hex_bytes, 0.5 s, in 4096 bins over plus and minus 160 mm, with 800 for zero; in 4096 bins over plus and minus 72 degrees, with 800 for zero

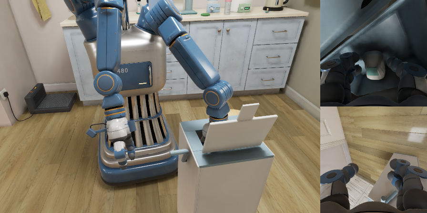R -115 453 468, 19 86 -48, -5 50 86, 60, tips 0 -42 116, 15 41 117, -15 41 117. L 194 535 580, 11 99 -7, -93 13 35, 52, tips 0 38 116, 15 -36 118, -16 -37 117. Camera 1026, -1 52 86, 100 3 0

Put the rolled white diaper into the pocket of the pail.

8008008008008008007A48008008008008008008008008008267B45E78008008008A2800800800800800800800800800
